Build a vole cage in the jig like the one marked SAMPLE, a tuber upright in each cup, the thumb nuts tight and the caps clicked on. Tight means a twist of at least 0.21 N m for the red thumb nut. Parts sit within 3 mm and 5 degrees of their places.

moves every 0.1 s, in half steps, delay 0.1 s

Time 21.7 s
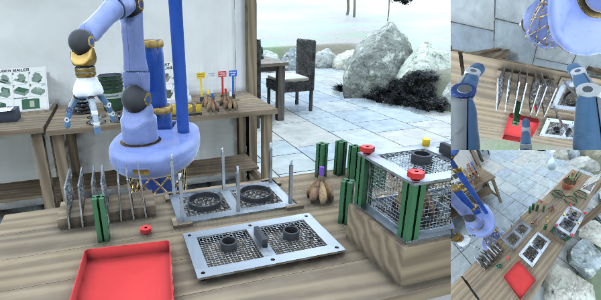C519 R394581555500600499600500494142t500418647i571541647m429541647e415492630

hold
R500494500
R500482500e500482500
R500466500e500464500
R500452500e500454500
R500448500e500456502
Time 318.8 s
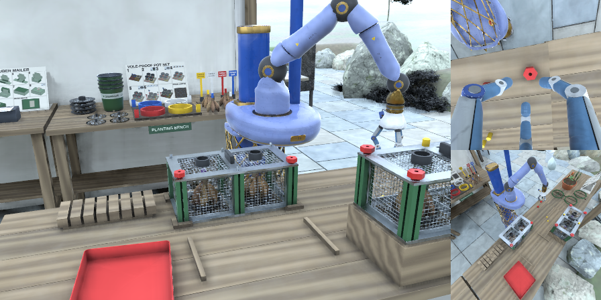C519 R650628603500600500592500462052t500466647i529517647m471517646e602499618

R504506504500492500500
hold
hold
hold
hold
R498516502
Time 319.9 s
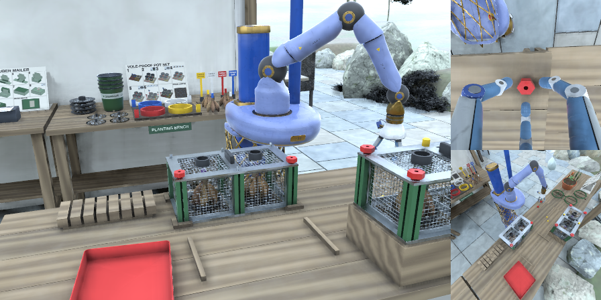C519 R651638606499600500595501470052t500466647i529517647m471517646e608507617

R500518500
hold
hold
Rt500503500i498499500m502499500
Rt500508500i493496500m507496500
Rt500512500i490494500m510495500
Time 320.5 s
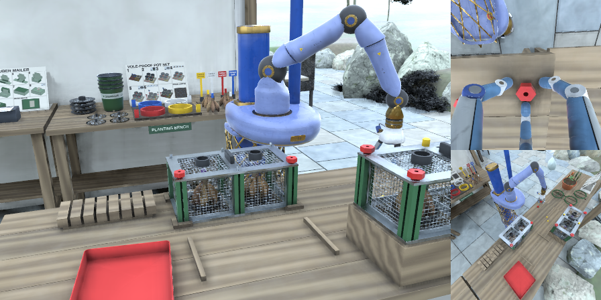C519 R651641606500600500595500470050t500467647i529517647m471516646e610510617

Rt500512500i490494500m510495500
Rt500503499i496498499m503498499
Rt500511495i485492493m514492493
Rt500503500i496498500m503498500
Rt500507498i491495497m509495497
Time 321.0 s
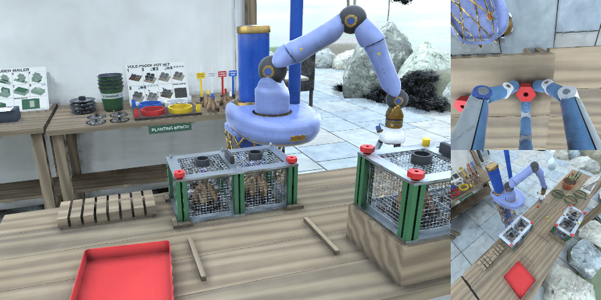C519 R651641606500600500595500470025t500480645i518510645m482510645e610510617

Rt500517492i479488488m521488488
Rt500526485i469482476m531482477
Rt500523487i472483479m529484480
Rt500522488i473484481m527484482
Rm527484481
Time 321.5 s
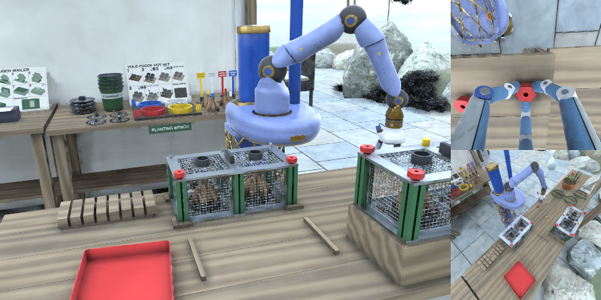C519 R651641606500600500595500470023t500481645i517510645m483510645e610510617

Ri473484481m528484481
hold
R498496498
R491482487500496500500
R477468472500492500500
R457462450500488500500
R439462433500482500500
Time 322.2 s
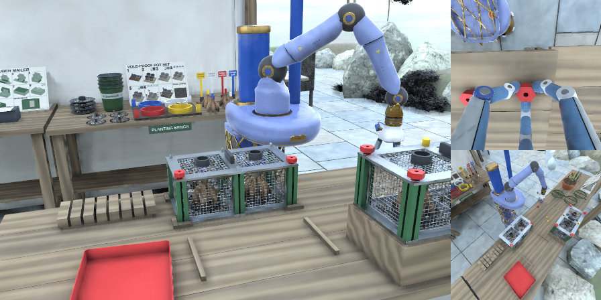C519 R649638603500600500596500472023t500481645i517510645m483510645e607507615

R431464426502480500500
R425466427502480500500
R419466431500480500500
R415466436500480502500
R414466442500480502500
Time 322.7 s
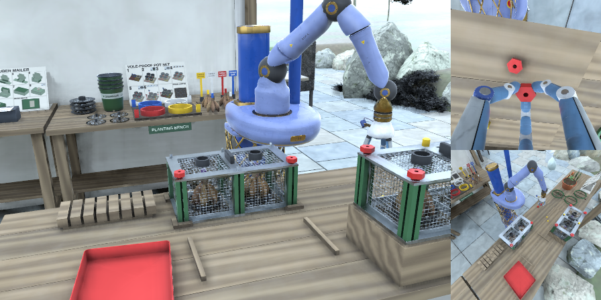C519 R631629585501600500599499489023t500481645i517510645m483510645e591498604

R410468444500480502500
R407468451500480500500
R403466457500480500500
R404466463500478502500
R402466467500478502500
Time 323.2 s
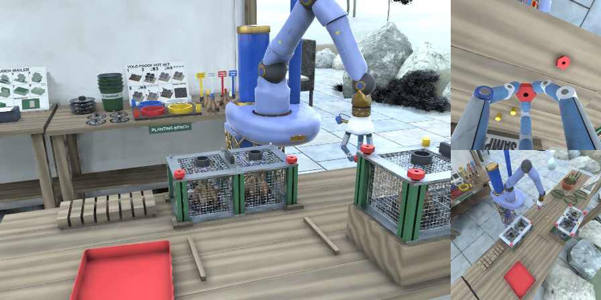C519 R607620571501600500600499508023t500481645i517510645m483510645e571490599

R399466474500478502500
R396466480502478500500
R396466488502476500500
R397464494500476502500
R396464502500476502500
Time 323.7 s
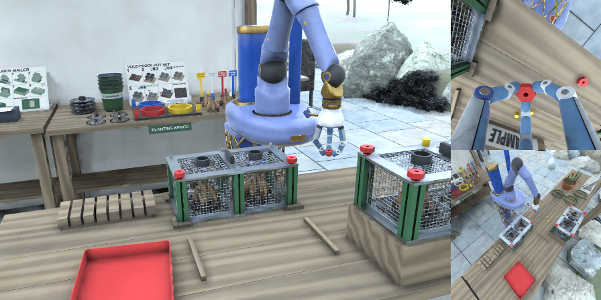C519 R581611565501600500596499529023t500481645i517510645m483510645e551482602

R396464508500476502500
R399464514502476500500
R400464522502476500500
R401466532500474500500
R407470535500474502500
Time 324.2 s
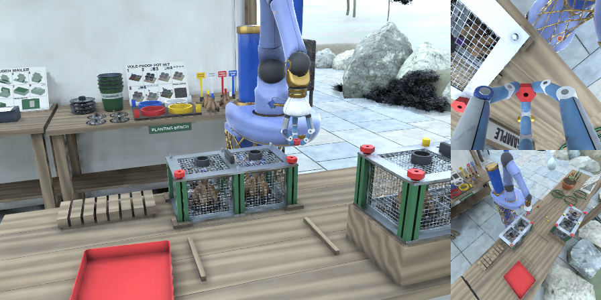C519 R554602567501600500587499549023t500481645i517510645m483510645e538476616

R427482533500478502500
R448496525502484502500
R473500513
R490500505
hold
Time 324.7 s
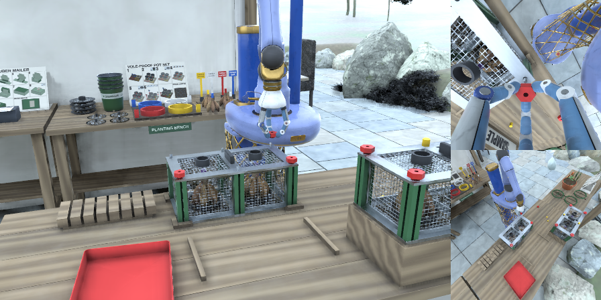C519 R537598574500600500578500562023t500481645i517510645m483510645e537473626

hold
hold
R498512500498500500500
R496524500496500500500
R496524500
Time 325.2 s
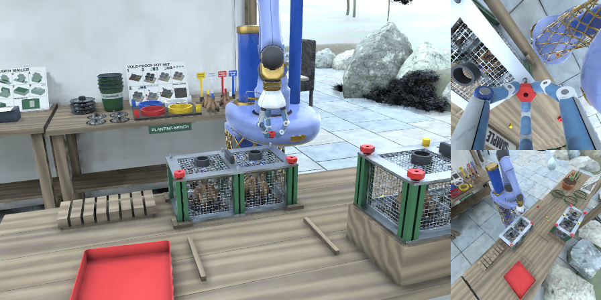C519 R536599574500600500578500562023t500481645i517510645m483510645e537473626

R498518500
R500516500
R500514500498500500500
R500508500
hold
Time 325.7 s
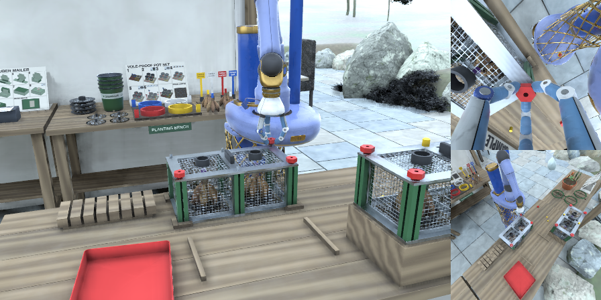C519 R536604574500600498578501562023t500481645i517510645m483510645e534474621

hold
R498502500
R498506500500502500500
R500504500500516500500
R500504500500538498500t500523487m528483480
R500504500500574498500
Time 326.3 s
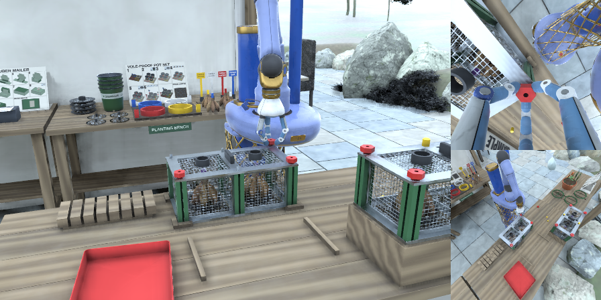C519 R536605574500600498581502559023t500481645i517510645m483510645e534475621

R500504500500604498500i472485481m529483480
R500504500500618498500
R500504500500622498500
R500504498502624498500
R500502498500622498500i471484480m529482479
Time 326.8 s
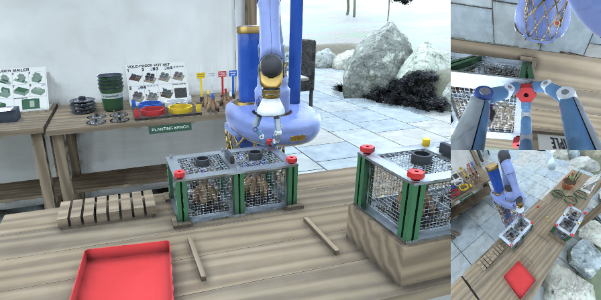C519 R536605574500600497597499476022t500482645i517510645m483511645e537474621

R500502498500622498500
R500504498500622498500
R500502498500622498500
R498502498500622498500
R498502496500624498500
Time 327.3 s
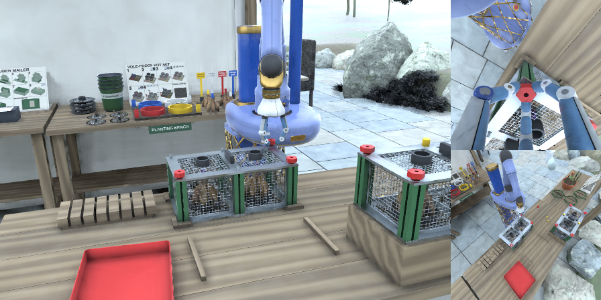C519 R536605574500600498523498403022t500481645i517510645m483510645e541474620

R498502496500624498500
R498502498498624498500
R498502498498622498500
R498502498500622498500
R498502498500624498500
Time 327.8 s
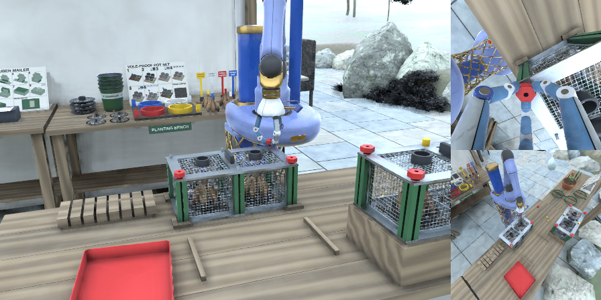C519 R536605574500600498424499435022t500481645i517509645m483510645e544474620

R498502498500624500500
R498502500500624500500
R498502500500622498500t500524486i470485479
R498502500500622498500
R498502500500622498500
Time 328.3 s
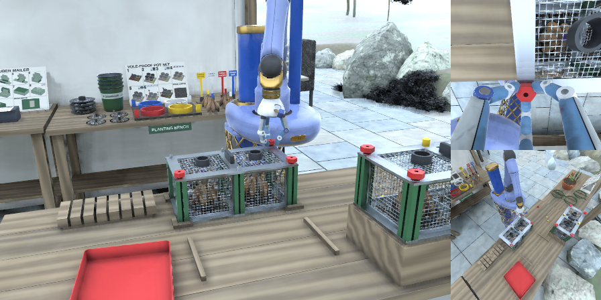C519 R536605574500600498408501539022t500481645i517509645m483510645e547475619

R498502500500624500500
R498502500500624500500
R500502500500622498500
R500502502500622498500e531506493
R500500502502616498500t500519490i476488485m523486485e553510491
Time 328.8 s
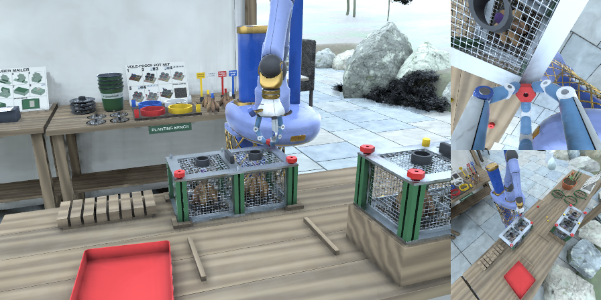C519 R536605574500600498493502600022t500481645i517510645m483510645e552475618

R502500500500590498500t500507497i491496496m509495496e563514488
R502500500500560500500t500499500i500501500m500501500e561518490
R502500500500530500500i501501500m499500500
R502500498500510500500t500499500i501501500m498501500
R500502500500502500500t500498500i501501500
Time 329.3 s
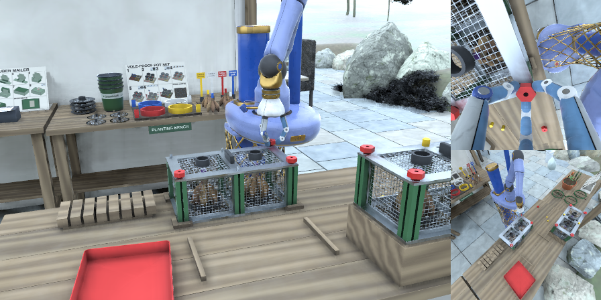C519 R536605574500600498558502581026t500479646i519510646m482511645e564478616

Rt500494500i504503500m494502500
Rt500490500i508506500m492504500
Rt500492501i507505501m493504501
hold
R500498500500498500500e508502499
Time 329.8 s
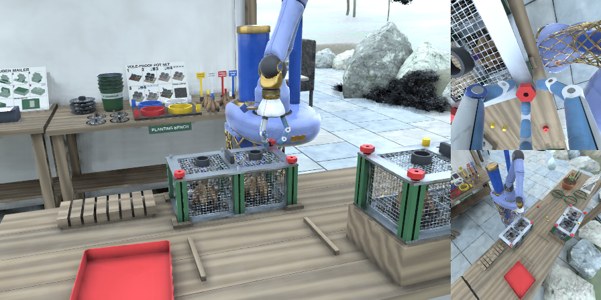C519 R536605574500600498559502581043t500470646i525515646m475515646e565478616

R500492498502482500500t500499500e514504501
R500486498504462500500e520504502
R500488500502430500500e504498504
R500496500500404500500m499500500e478490506
R498500500500392500500
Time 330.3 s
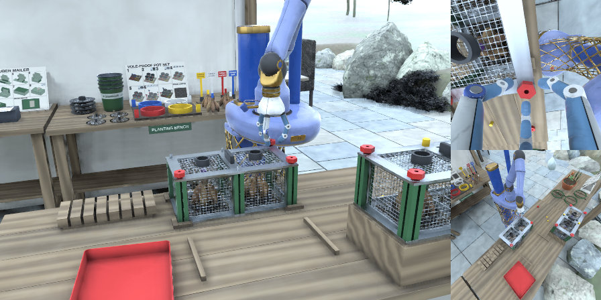C519 R536603574500600500534500594047t500468646i527516647m473516646e567479617

R498500500500388500500e453488509
R500500500500386500500
R498500500500388500500
R498500500500388500500
R500500500500386498500
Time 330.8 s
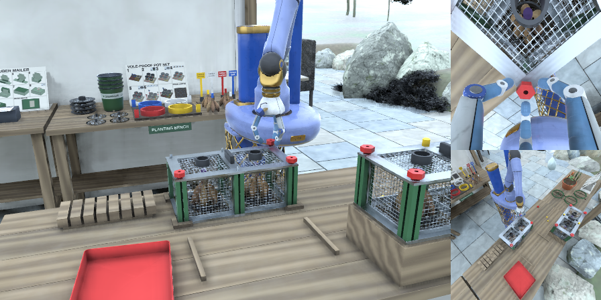C519 R536603574500600500439500579047t500468646i527516647m472516646e557476618

R500500500500388498500
R500500500500388498500
R500498500500388500500
R500498500500388500500
R498500500500388498500
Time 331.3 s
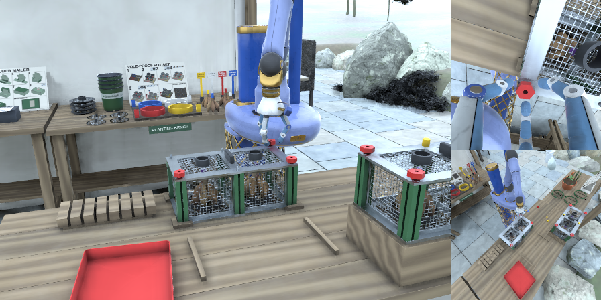C519 R536603574500600500401500488047t500468646i527516647m472516646e551475619

R498500500500388498500
R500500500500388498500
R500500502500386500500
R500500500500388500500
R500500500500388500500
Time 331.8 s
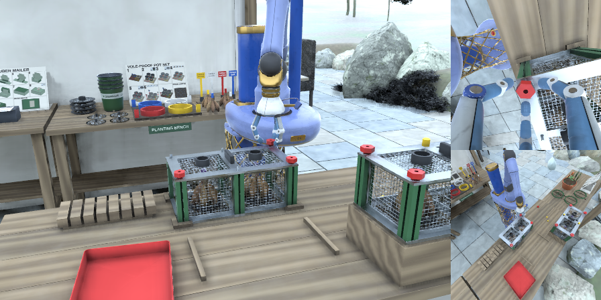C519 R536603574500600500458500409047t500468646i527516647m472516646e547474620

R500500500500388498500
R500500500500388498500
R500500500500386500500
R500500500500386500500
R500502500500388500500
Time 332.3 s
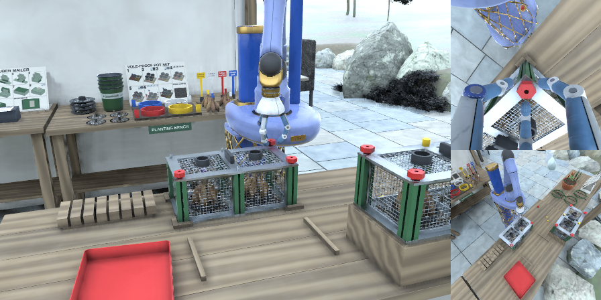C519 R536603574500600500556500417047t500468646i527516647m472516646e544474620

R500502500500392500500t500502500i498498500m502499500
R500504500500410500500t500508500i493495500m507496500
R500504500500434500500t500511500i490494500m510495500
R500502500500464500500t500511500i491495500m510495500
R500500500500490500500t500507498i490495496m509495497
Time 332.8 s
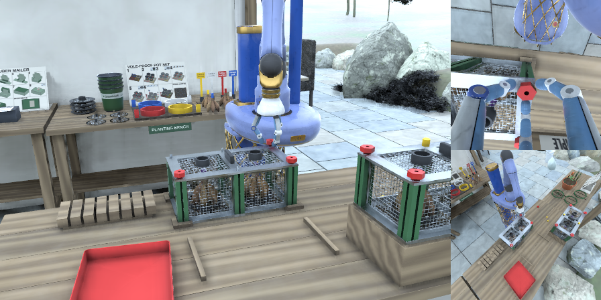C519 R536604574500600500599500489035t500475646i522512647m477513647e542474620

R500500500500516500500t500514493i480488488m519489489
R500500500500538500500t500514492i479488487m520489488
R500498500500570500500t500513494i481489489m518490490
R498498500500598500500t500515492i477488486m520488487
R500498500500612500500t500518491i474487484m523486485
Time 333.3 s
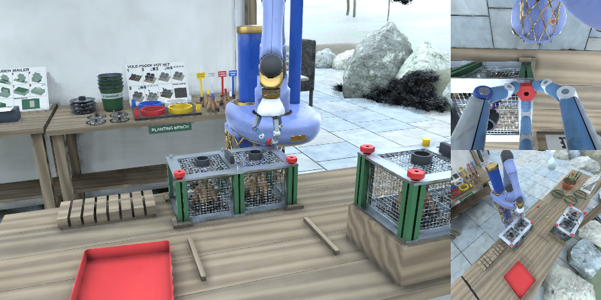C519 R536605574500600500595500468023t500481645i518510646m483510645e542474619

R500498500500614500500t500520488i471485480m526484481
R500496500500616500500t500523487i468483477m529483479
R500496500500616502500t500523486m529483478
R500496498500614502500
R500496498500614500500
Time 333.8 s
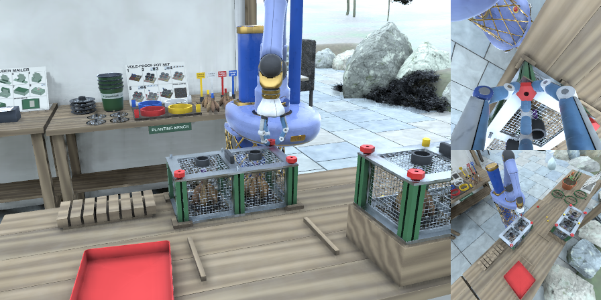C519 R536605574500600500521500402023t500481645i518509646m483510645e545475619

R498496498500614500500
R498496498500614500500
R498496498500614502500
R500496498500616502500e522502500
R500496498500616502500
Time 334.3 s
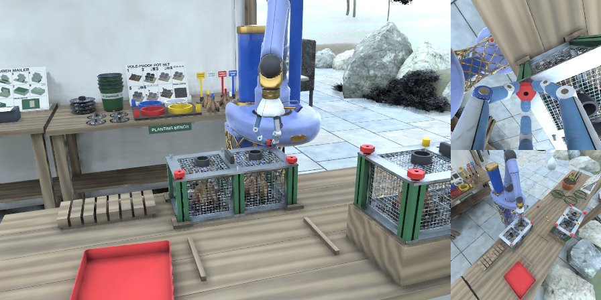C519 R536605574500600500427500432023t500481645i518509646m483509645e549475618

R498496498500614500500
R498496498500614500500
R498496498500614502500
R500496500500614502500i469485478m529483479
R500496500500614502500
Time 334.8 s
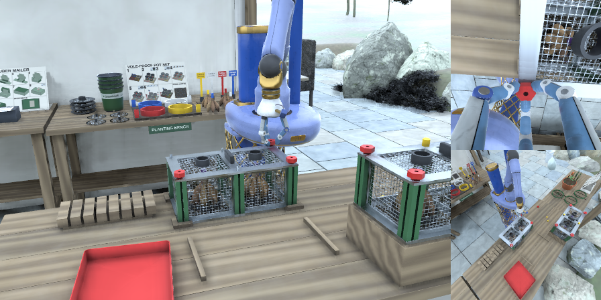C519 R536605574500600500404500529022t500481645i517509645m483509645e554476617

R498496500500612500500
R500496500500614500500e536508497
R500496500500616502500
R500496500500614502500
R500494500500614500500
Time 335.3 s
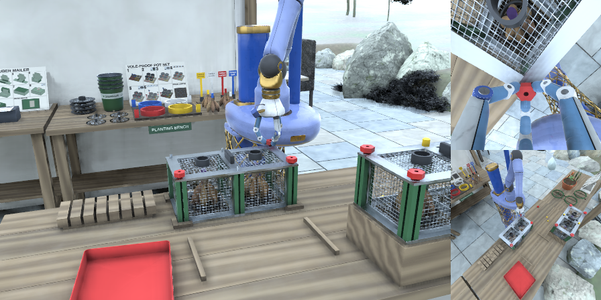C519 R536605574500600500476500597022t500481645i517510645m483509645e562478616

R500496500500610500500t500518491i475487484m523487485e551520491
R500496498500586500500t500506497i491495496m509495496e563526488
R502494498500554500500t500499500i501500500m500501500e563530490
R500494498500526500500t500499500i501501500m499500500
R500496500t500498500m498500500
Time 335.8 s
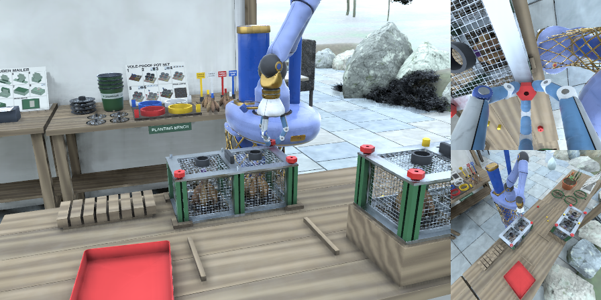C519 R536605574500600500556500583025t500480645i519510646m483511646e576483613

R500498500500502500500t500498500i500501499m498500500
R500500500t500493500i504503499m494502500
Rt500492501i508505500m492504500
Rt500492501i508505500
Rt500495501i504503500m496503500
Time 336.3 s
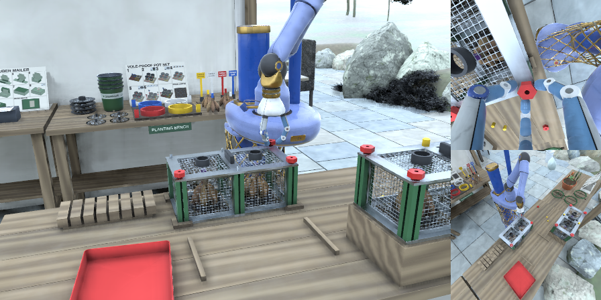C519 R536604574500600500559500580037t500473645i524513646m477513646e578484613

R500500502500496500500
R500498502500482500500m499501501
R498498502500462500500i500500501
R498498502500430500500
R498498502500402500500
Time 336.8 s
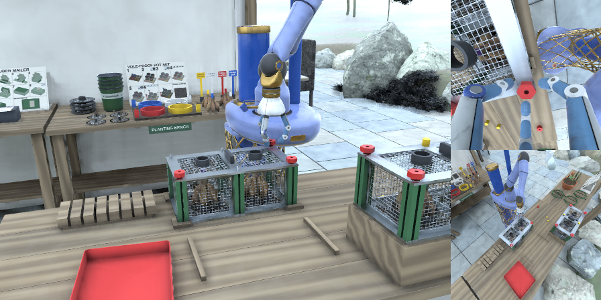C519 R536604574500600500548500588047t500469646i528516646m472516647e576483614

R500498500500390500500
R500500500500388500500
R500500500500388500500
R498500500500386500500
R500500500500386500500
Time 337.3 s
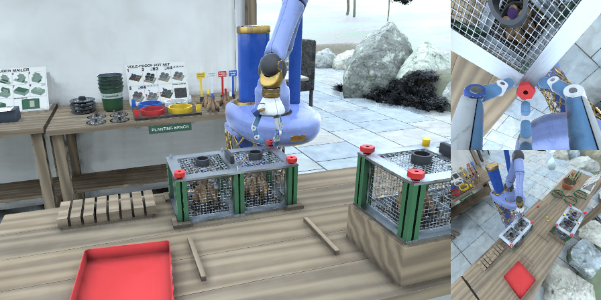C519 R536604574500600500455500589047t500469646i528516647m472516647e564478617

R500498500500386498500
R500498500500386498500
R498500500500386500500
R500500500500386500500
R500500500500386498500
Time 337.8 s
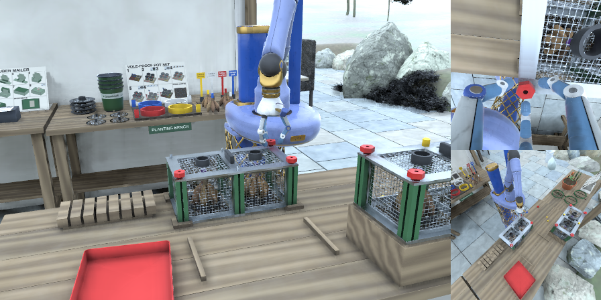C519 R536604574500600500400500506047t500469646i528516647m472516647e555476618

R500500500500386498500
R500500500500386500500
R500498500500386500500
R500498500500388498500
R500500500500386498500
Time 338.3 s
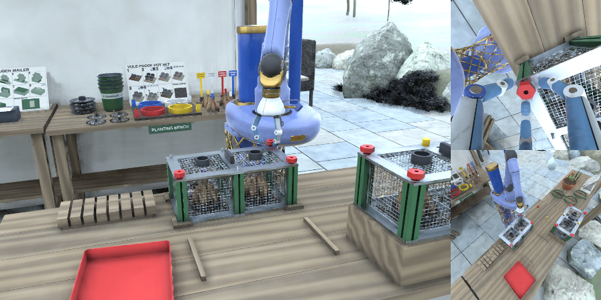C519 R536604574500600500444500417047t500469646i528516647m472516647e550475619

R500500500500388500500
R500500500500386500500
R500500500500384500500
R500500500500386500500
R500500500500386500500
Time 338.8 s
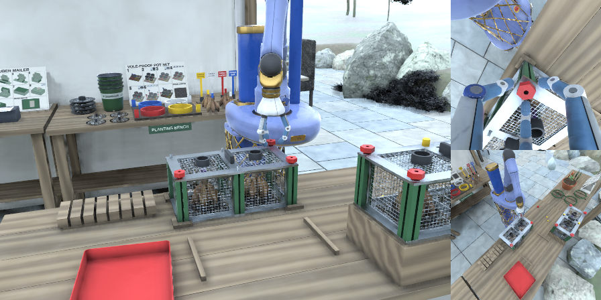C519 R536604574500600500543500410047t500469646i528516647m472516647e546474620

R498500500502386500500
R498502500502390500500t500502501i497498500m503498500
R500504500500410498500t500507501i492495500m508496500
R502504500500434498500t500511501i489494500m511494500
R500502500500464500500t500504499i495497499m505498499
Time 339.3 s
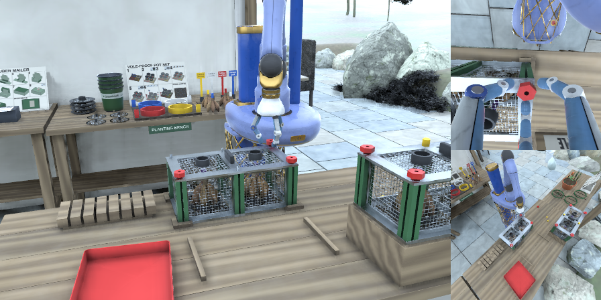C519 R536604574500600500599500485042t500471647i525515647m475514647e543474619

R500500500500490500500t500513494i484491492m516491492
R500500500500516500500t500504500i496498500m503498500
R500498500500538500500t500511496i487493494m513492494
R500498500500572502500t500519491i475486485m525485485
R500500500500600502500t500525485i467482475m532481475
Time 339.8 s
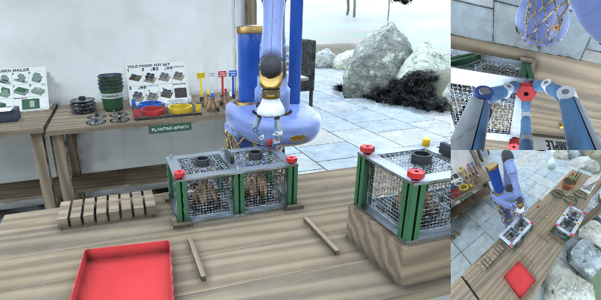C519 R536605574500600500599500488025t500480646i518510647m482511647e543474619

R500500500500614500500t500522488i471484480m528483480
R500500500500616500500t500520489i473486482m526484482
R500498500500616500500t500519490i473486483m525484483
R500498500500616502500e520500500
R500498500500614502500i473487483m524485484
